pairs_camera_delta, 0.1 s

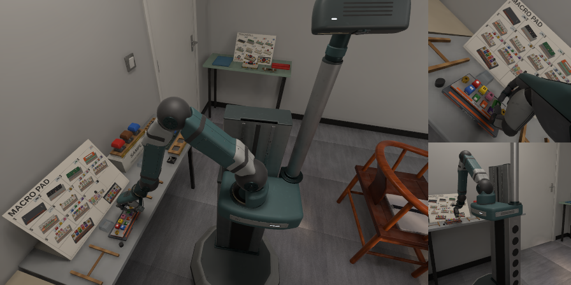R -381 309 994, -6 78 62, -98 -15 9, 4, tips 18 33 107, 18 60 108, 7 45 64. Base. Camera 1691, 1 -76 -65

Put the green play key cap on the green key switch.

position x=+0 y=+0 z=+0 rotation rx=-0.1 ry=+0.0 rz=+0.0 grip=-4 thumb thumb_x=+0 thumb_y=+7 thumb_z=-3 index index_x=+1 index_y=-6 index_z=-3 middle middle_x=+0 middle_y=+0 middle_z=+0 | base forward=+2 left=+0 turn_left=+0.0
